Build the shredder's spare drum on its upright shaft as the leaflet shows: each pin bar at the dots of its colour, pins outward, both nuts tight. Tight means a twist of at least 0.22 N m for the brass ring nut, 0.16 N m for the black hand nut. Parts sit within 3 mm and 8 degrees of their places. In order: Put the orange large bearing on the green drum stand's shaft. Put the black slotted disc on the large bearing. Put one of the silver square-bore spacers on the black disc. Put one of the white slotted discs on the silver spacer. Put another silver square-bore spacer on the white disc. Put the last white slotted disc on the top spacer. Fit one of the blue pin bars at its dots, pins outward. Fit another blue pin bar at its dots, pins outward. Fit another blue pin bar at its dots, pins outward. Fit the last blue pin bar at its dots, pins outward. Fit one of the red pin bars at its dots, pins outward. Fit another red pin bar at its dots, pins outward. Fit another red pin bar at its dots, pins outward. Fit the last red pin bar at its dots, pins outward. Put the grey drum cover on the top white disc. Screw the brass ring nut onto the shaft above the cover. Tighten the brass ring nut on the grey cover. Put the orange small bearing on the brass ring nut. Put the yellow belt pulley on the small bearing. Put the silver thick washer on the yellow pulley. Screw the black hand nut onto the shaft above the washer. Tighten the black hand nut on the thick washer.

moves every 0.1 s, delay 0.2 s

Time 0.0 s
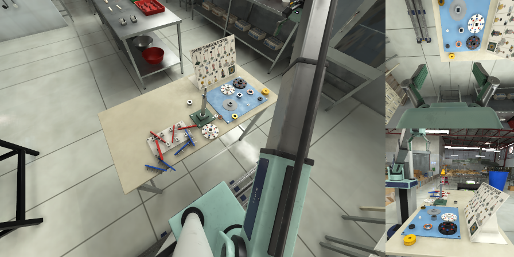C561 R609581418500600500448500585096e602534396

hold
R501505501501497499500
R502512504501493498473
R503528508503485496500
R505544513506475493500
R507558517509467491500
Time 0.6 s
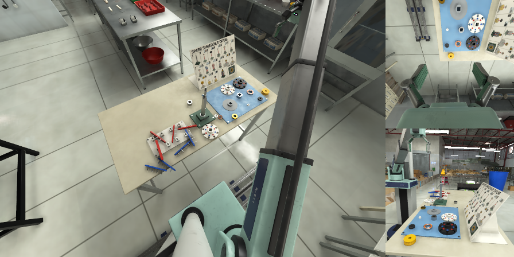C561 R610584418501600501443500582093e602536396

R507565519511462491500
R507569521512460492500
R507570521514459493500
R507570521515459495500
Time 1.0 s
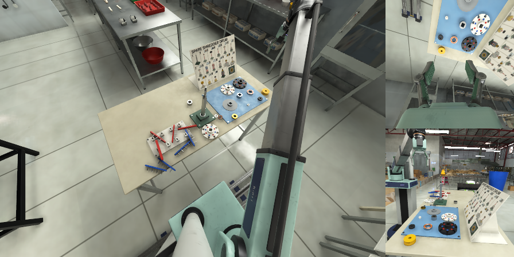C561 R612603424508599513416500555069e600552395

R507570521515459497500
R507570521515459499500
R506571522516459500500
R506570521516459502500
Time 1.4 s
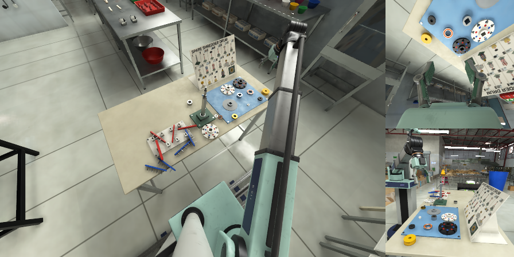C561 R614628432502595532400499508069e604576391

R506570520516460504500
R506568520514460506500
R506566519513462508500
R505555516511467507500
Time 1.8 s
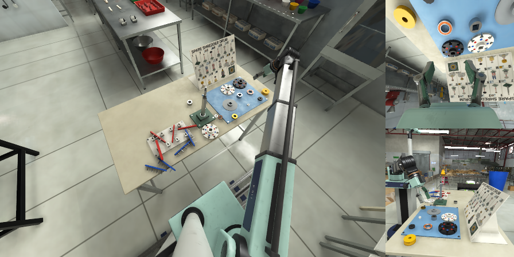C561 R616652439481587545408500461069e615601390

R503541511508476506500
R501524507505485504500
R501511503502493502500
hold
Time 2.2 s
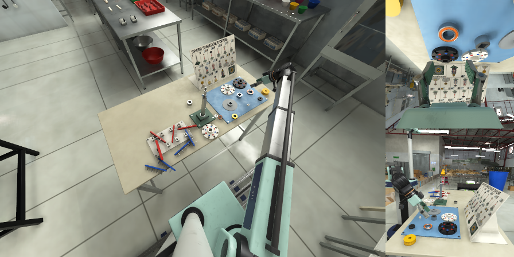C561 R617670444458580543428500430069e630623396

hold
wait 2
R501501499
hold
B501500501
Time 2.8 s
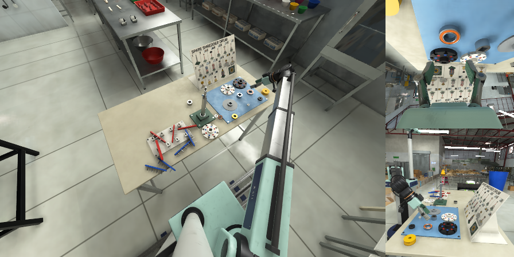C561 R618672444455579542431500427069e632626398

R501500499 B502500502
R502500498 B502500502
R503500497500501500500 B502500502
R503499496 B502500503
